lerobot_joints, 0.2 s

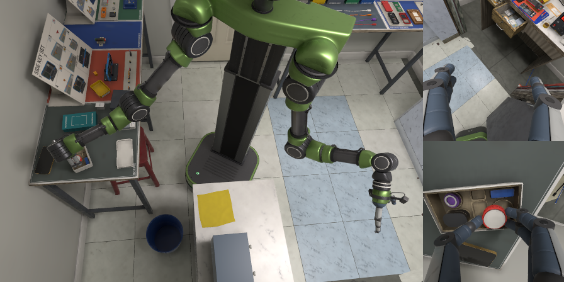R joints 31 43 44 -40 -90 -84, 573 -596 48, 0 0 -100, 58 81 0, 36, tips 0 -26 145, 12 28 146, -12 26 146. L joints 82 12 118 46 -91 89, 252 738 247, 20 61 -77, 97 -23 7, 126, tips 0 75 145, 12 -74 147, -12 -74 147. Torso joints 680. Base. Camera 814 162 1332, -44 -15 -89, -44 90 6
{"right_j1.pos": 30.9, "right_j2.pos": 42.6, "right_j3.pos": 43.7, "right_j4.pos": -39.6, "right_j5.pos": -90.3, "right_j6.pos": -84.1, "right_grip.pos": 29, "right_thumb_x.pos": 0.0, "right_thumb_y.pos": -26.2, "right_thumb_z.pos": 145.0, "right_index_x.pos": 11.5, "right_index_y.pos": 27.6, "right_index_z.pos": 146.1, "right_middle_x.pos": -11.5, "right_middle_y.pos": 26.5, "right_middle_z.pos": 146.3, "left_j1.pos": 81.9, "left_j2.pos": 11.9, "left_j3.pos": 118.1, "left_j4.pos": 46.4, "left_j5.pos": -91.1, "left_j6.pos": 89.4, "left_grip.pos": 100, "left_thumb_x.pos": 0.0, "left_thumb_y.pos": 75.2, "left_thumb_z.pos": 145.4, "left_index_x.pos": 11.5, "left_index_y.pos": -74.1, "left_index_z.pos": 146.5, "left_middle_x.pos": -11.5, "left_middle_y.pos": -74.1, "left_middle_z.pos": 146.5, "t1.pos": 679.8, "forward.pos": 0.0, "left.pos": 0.0, "turn_left.pos": 0.0}

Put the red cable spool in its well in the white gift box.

{"right_j1.pos": 30.9, "right_j2.pos": 43.3, "right_j3.pos": 40.0, "right_j4.pos": -39.7, "right_j5.pos": -87.8, "right_j6.pos": -82.1, "right_grip.pos": 17, "right_thumb_x.pos": 0.0, "right_thumb_y.pos": -18.6, "right_thumb_z.pos": 143.7, "right_index_x.pos": 11.5, "right_index_y.pos": 20.9, "right_index_z.pos": 144.4, "right_middle_x.pos": -11.5, "right_middle_y.pos": 20.3, "right_middle_z.pos": 145.0, "left_j1.pos": 81.9, "left_j2.pos": 11.9, "left_j3.pos": 118.1, "left_j4.pos": 46.4, "left_j5.pos": -91.1, "left_j6.pos": 89.4, "left_grip.pos": 100, "left_thumb_x.pos": 0.0, "left_thumb_y.pos": 75.2, "left_thumb_z.pos": 145.4, "left_index_x.pos": 11.5, "left_index_y.pos": -74.1, "left_index_z.pos": 146.5, "left_middle_x.pos": -11.5, "left_middle_y.pos": -74.1, "left_middle_z.pos": 146.5, "t1.pos": 679.8, "forward.pos": 0.1, "left.pos": 0.0, "turn_left.pos": 0.0}
